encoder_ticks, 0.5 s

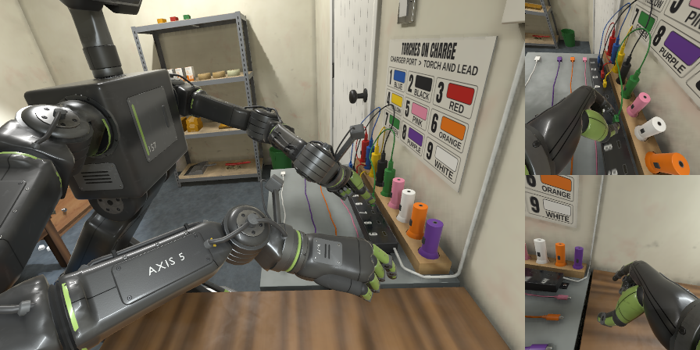R joints 51 69 -69 118 16 -43 96, 532 -257 888, 39 34 -86, 91 -26 32, 48, tips 15 4 124, 15 90 125, 6 43 74, -10 40 66, -21 39 59. L joints 69 -6 -81 63 20 -108 173, 605 -3 876, 70 -6 -71, 8 -98 15, 3, tips 12 -35 123, 15 -61 125, 7 -45 63, -10 -43 56, -22 -41 51. Torso joints 383. Base. Camera 446 -584 1241, -16 88 -44, 99 12 -11
2631,2831,1261,3385,2233,1556,3140,48,15,4,124,15,90,125,6,43,74,-10,40,66,-21,39,59,2829,1983,1129,2766,2276,822,4011,3,12,-35,123,15,-61,125,7,-45,63,-10,-43,56,-22,-41,51,383,0,0,2048

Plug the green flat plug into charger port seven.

2631,2833,1261,3384,2236,1561,3136,49,16,4,124,15,90,125,6,44,74,-10,40,66,-21,39,59,2811,1975,1140,2745,2242,834,4014,0,15,-41,121,17,-55,123,7,-45,63,-11,-43,56,-22,-41,52,383,0,0,2048
